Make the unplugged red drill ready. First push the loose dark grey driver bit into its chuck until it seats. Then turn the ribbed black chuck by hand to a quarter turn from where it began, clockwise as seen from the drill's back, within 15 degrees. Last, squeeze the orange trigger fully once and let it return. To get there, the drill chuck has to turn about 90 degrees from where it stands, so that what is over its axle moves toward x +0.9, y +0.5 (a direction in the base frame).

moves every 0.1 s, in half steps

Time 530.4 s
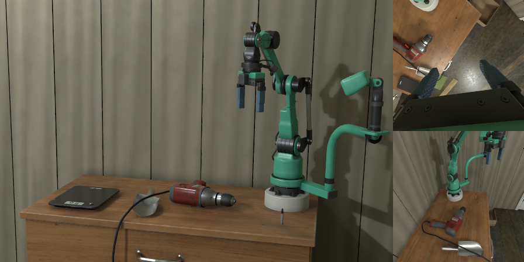C510 R538558640500600500553500415076

hold
R503510501501486497500
R506524504502464495493
R512538508501442491500
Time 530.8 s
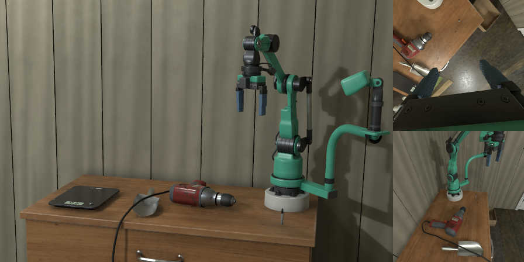C510 R539561641503600501567499426076

R515550511499424487489
R518556512497414484500
R518560512497410482495
R518558512495412483500
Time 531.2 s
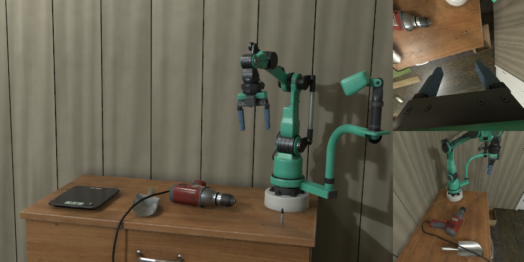C510 R542572643512599503595489472060

R517556510492412482496
R517556510489414481500
R515558511486414482496
R518558512483412481500
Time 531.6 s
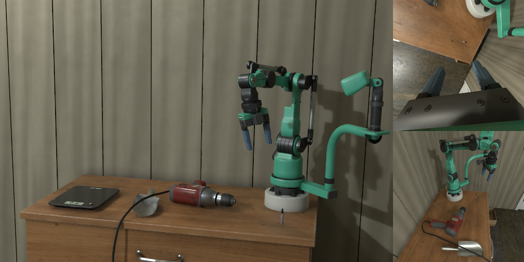C510 R546586646523597507587476542052

R518556512482412479495
R517556510480414478500
R515556511477416477496
R516556513475416476500
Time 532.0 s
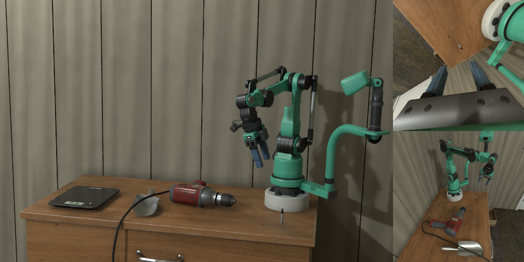C510 R550597648533594510547475585043

R517556510473418477495
R522564510470418476500
R525574513470420476495
R530582515475438482500
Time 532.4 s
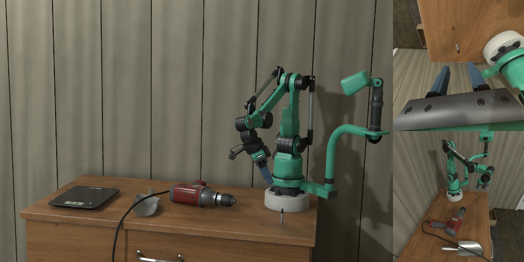C510 R554610650542590513487491599033

R539586516485464489500
R536572513493484494500
R525548509
R513528505
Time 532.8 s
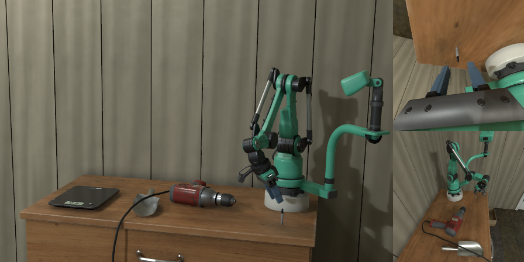C510 R561625653545588514470500595033

hold
R500502500
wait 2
R509516501500500500497
R517534504
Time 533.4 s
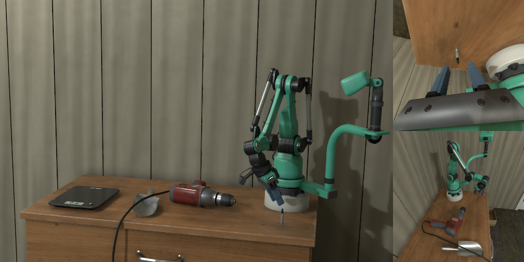C510 R563628653545588514470500596033

R520540507
R518538507
R515532504500500500497
R512520502
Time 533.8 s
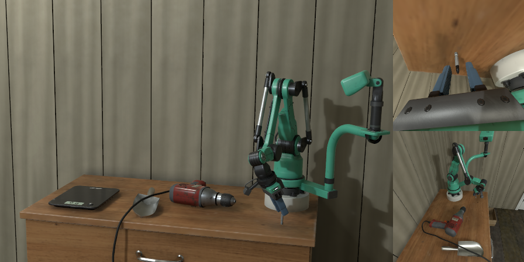C510 R566636655545588514470500596027

R507510501500500500497
hold
R500500500500500500497
hold
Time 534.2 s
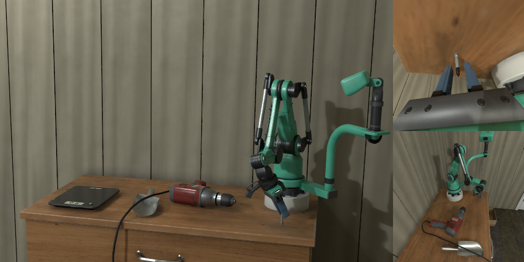C510 R567637655545588514470500595021

R500500500500500500497
hold
R500500500500500500497
hold
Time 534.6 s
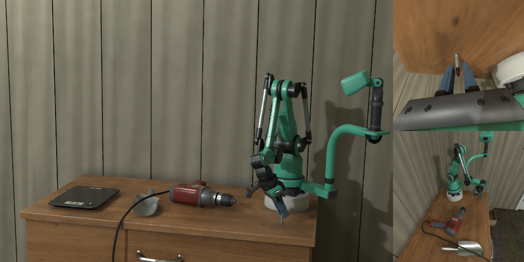C510 R567637655545588514470500595015

R500500500500500500497
hold
R500500500500500500497
hold
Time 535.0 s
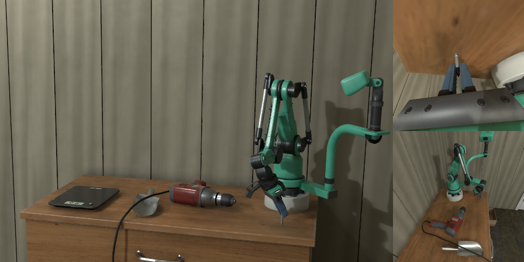C510 R567637655545588514470500595008

R500500500500500500497
hold
hold
hold
hold
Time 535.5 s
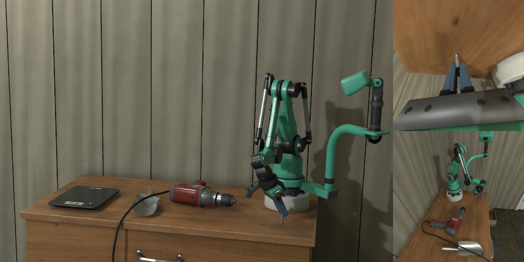C510 R567637655545588514470500595005

R500482500500500500507
R494466501500502504500
R469466509502510519500
R442474516502520534500
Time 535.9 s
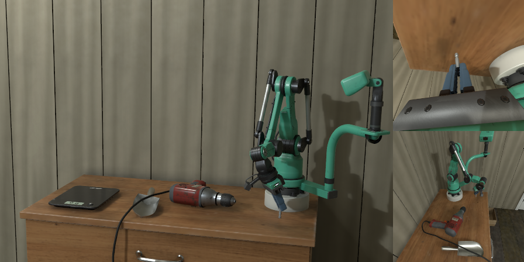C510 R565632655540591513473498596005

R424490522500526546500
R414502524498530551500
R413508524496530552500
R415510525493530551500
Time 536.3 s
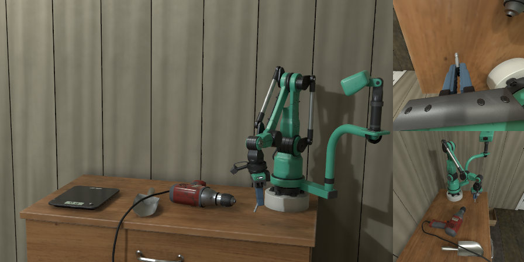C510 R548631660509599507496494600006

R423518522492528547500
R436530519492522538500
R463536509496512521500
R488534503498504505500
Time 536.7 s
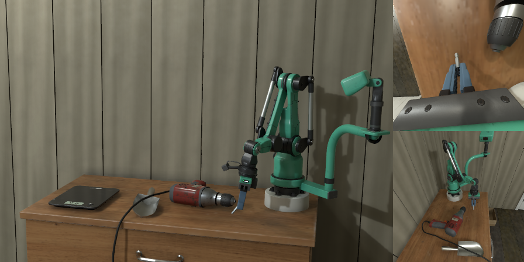C510 R535637664483599502512500599006

R504522498498500490500
R513510499498500479500
R514506498497500473507
R514506498497500468500
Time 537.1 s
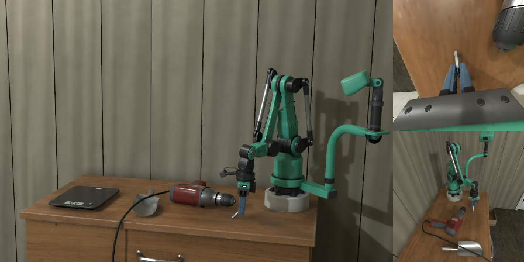C510 R536640664496600500513500599006

R513506499496500469500
R513506499496500469500
R510506498496500471500
R510506498498500475500
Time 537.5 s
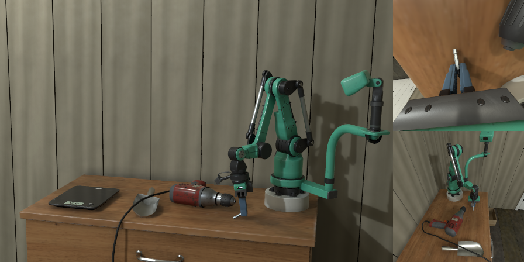C510 R539641663518598498513500599006

R508506499498500479500
R506506499497500482500
R503504501499500487500
R502502499499500492500
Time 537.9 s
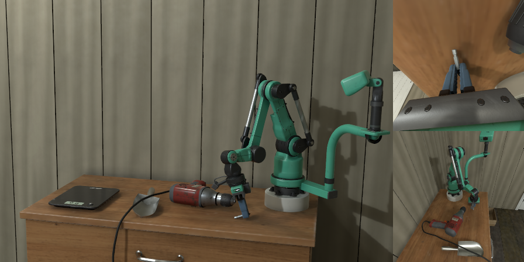C510 R540642663531595496513500599006

hold
hold
hold
R502486504503502501490
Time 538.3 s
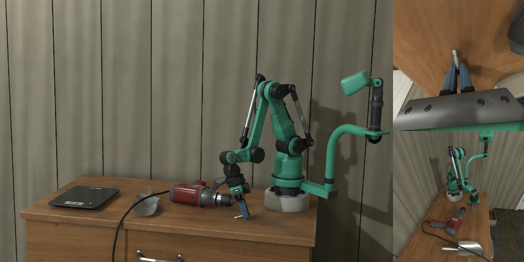C510 R540642663532595496513500599006

R502472506504508505500
R504466514508518514500
R506472524512528523500
R507488532513536529500
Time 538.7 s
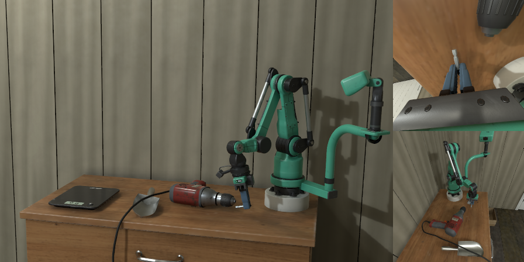C510 R541636667520598498528496596005

R507500536512538532500
R506506539510528524500
R503508538506516513500
R499506529
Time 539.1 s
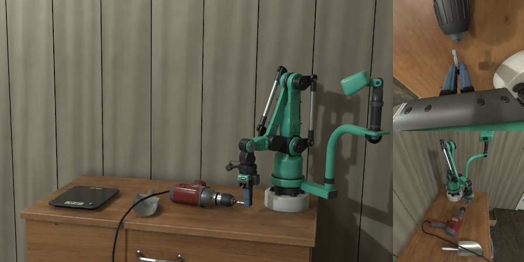C510 R542637674505600501545496589005

R499502518
hold
hold
hold
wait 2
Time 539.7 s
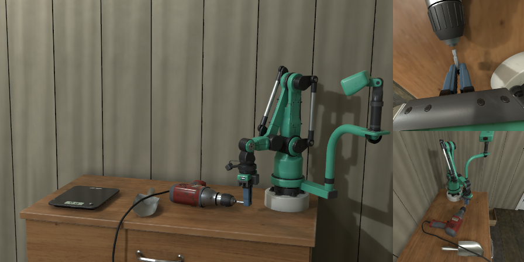C510 R542637676505600501546496589005

R496500502
R493500503
R490500507
R488500507
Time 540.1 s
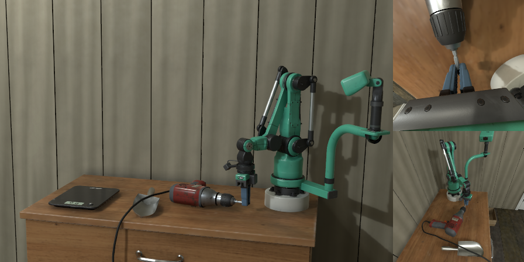C510 R540637677505600501546496589005

R492500506
hold
hold
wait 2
R478502509
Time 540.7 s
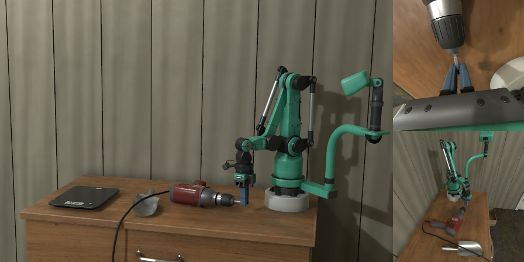C510 R540637678505600501546496589005

R460502519
R471500514
hold
R504500498
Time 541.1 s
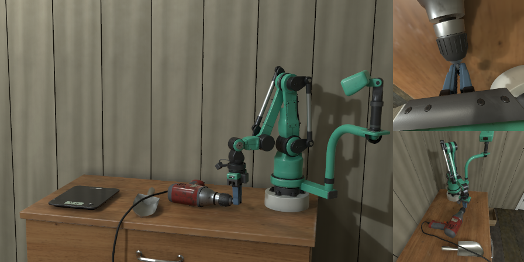C510 R534638680505600501546497589005

R509500496
R509500496
hold
hold
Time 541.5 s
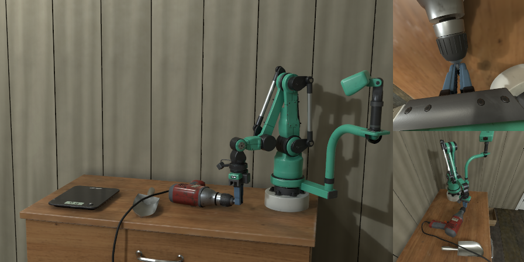C510 R535638680505600502546496589005

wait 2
R502500499499500498540
R502500499499500498540
R502500499499500498540
R502500499500500500540
R502500499500500500524
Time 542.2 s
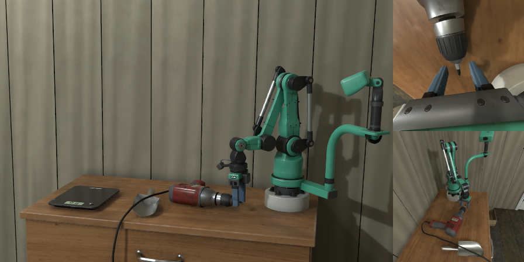C510 R536638680505600501545496589039

hold
hold
hold
R493500503495500504500
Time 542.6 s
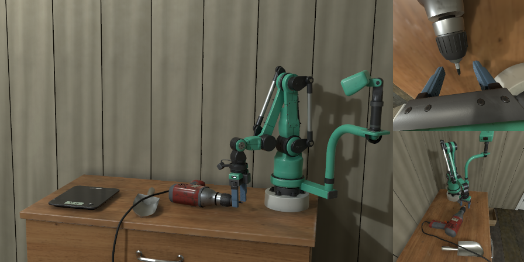C510 R536638680505600501545497589052

R480500509484500509500
R469502513476502515500
R460502517469502520500
R460500519469500520500
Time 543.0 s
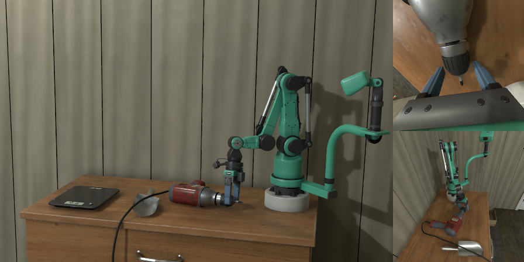C510 R529638683494598482545519587052

R466500517474500515500
R478500509482500510500
R491500504492500506500
hold
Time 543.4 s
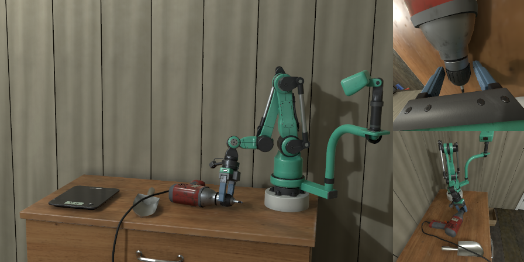C510 R525638685487595471543531584052

hold
R500500500502500499460
R500500500502500499460
R500500500500500500460
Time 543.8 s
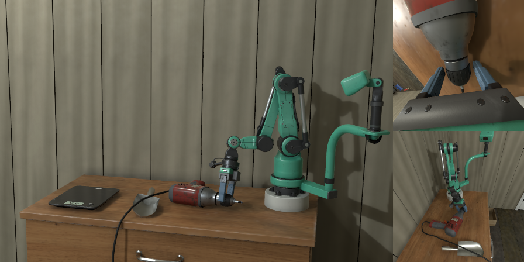C510 R525638685487595472544531585052

hold
hold
R500500500500500500460
R500500500504500498500
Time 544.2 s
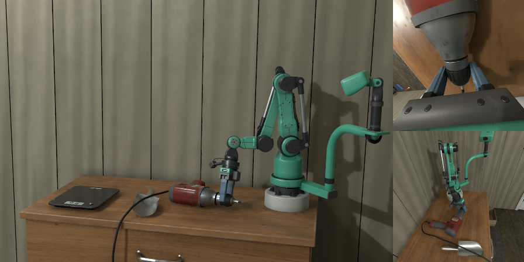C510 R525638685487595472543531585040

R501502502519500489500
R501502502537500480500
R502500504546500476500
R502500504548500475500
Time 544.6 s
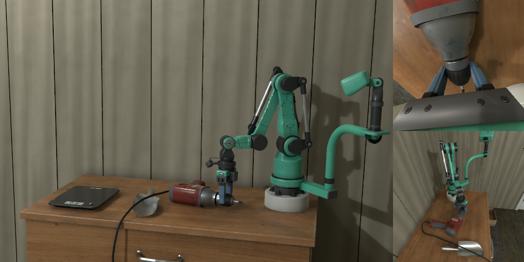C510 R525638685501600498546501589040

R502500504546500476500
R501500502546498476500
R501500502546498476500
R501500502544498477500
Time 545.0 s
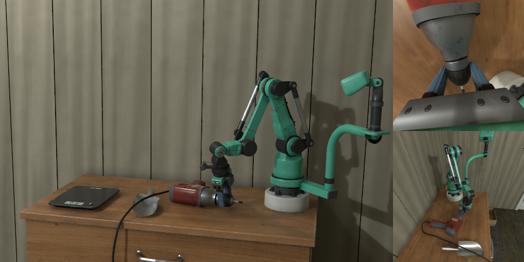C510 R525638686519593532542463583040

R501500502527498486500
R500500500509500496513
R500500500502500499500
hold
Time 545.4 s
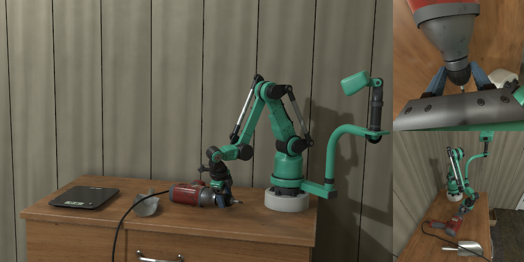C510 R525638686522589540540454579052

hold
R500500500496500502500
R499502498481500511500
R499502498462500518500
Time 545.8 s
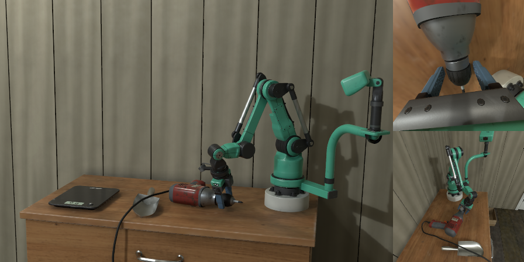C510 R525638686518593531542464583053

R499500498456500523500
R498500496454500524500
R498500496452502525500
R499500498452502525500
